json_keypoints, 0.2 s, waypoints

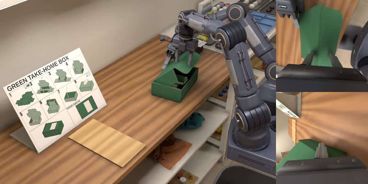R 605 -78 60, 10 73 -68, 19 -69 -70, 0. L 465 2 179, 4 0 -100, -100 -6 -4, 53. Base. Camera -158 1454 1065, 43 -71 -56, -86 -51 -1
{"right": {"points": [593.0, -164.7, 141.9, 603.5, -70.8, 67.3, 607.3, -84.5, 53.2]}, "left": {"points": [460.4, 1.9, 299.4, 428.2, -0.3, 178.2, 501.4, 4.1, 180.8]}, "base": [0.0, 0.0, 0.000]}

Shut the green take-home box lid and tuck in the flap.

{"right": {"points": [590.9, -164.3, 142.6, 601.4, -70.4, 68.0, 605.2, -84.1, 53.9]}, "left": {"points": [435.4, 0.3, 277.4, 427.2, 0.0, 152.3, 498.3, 4.2, 169.0]}, "base": [0.0, -0.1, 0.000]}
